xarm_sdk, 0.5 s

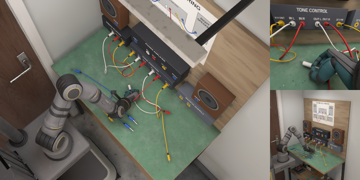R 516 -13 7, 32 60 -73, 88 -47 0, 0, tips 15 30 90, 16 44 92, 6 37 57. Base. Camera 86 -510 1593, 26 28 -92, 73 -68 0
arm.set_servo_cartesian([516.2, -13.4, 7.4, -179.7, -43.1, 61.7])
arm.set_gripper_position(0)
arm.move_thumb(15.3, 30.2, 90.5)
arm.move_index(15.8, 44.1, 91.7)
arm.move_middle(5.6, 36.9, 56.9)
base.move(0.0, 0.0, 0.0)

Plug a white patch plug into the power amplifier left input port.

arm.set_servo_cartesian([469.8, 24.5, 20.7, -179.7, -43.1, 61.7])
arm.move_thumb(16.3, 40.2, 85.4)
arm.move_index(17.8, 34.6, 86.2)
arm.move_middle(5.7, 36.9, 52.9)
